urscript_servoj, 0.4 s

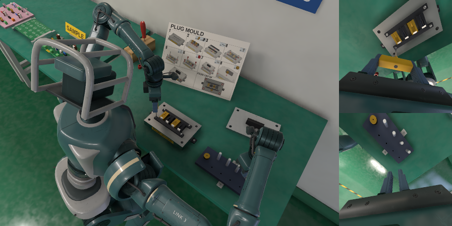R joints 130 76 -108 105 -75 109 -46, 381 -401 181, -1 0 -100, 97 -24 -1, 16. L joints 133 26 -105 122 -54 77 56, 299 61 155, -1 1 -100, -50 -87 -1, 75. Torso joints 260. Base. Camera -48 -517 944, 37 49 -79, 82 -57 2
servoj([2.2696, 1.3201, -1.8798, 1.8257, -1.3089, 1.8939, -0.8054]) # right
rq_move(218) # right
servoj([2.3133, 0.4603, -1.8404, 2.1303, -0.9386, 1.3409, 0.9711]) # left
rq_move(80) # left
set_torso([0.260])
set_base([0.000, 0.000, 0.0000])

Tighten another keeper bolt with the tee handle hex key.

servoj([2.2708, 1.3180, -1.8791, 1.8228, -1.3076, 1.8959, -0.8060]) # right
servoj([2.1679, 0.4929, -1.6967, 2.1331, -1.0383, 1.4526, 0.1751]) # left
rq_move(102) # left
set_torso([0.259])
set_base([0.000, 0.000, -0.0001])
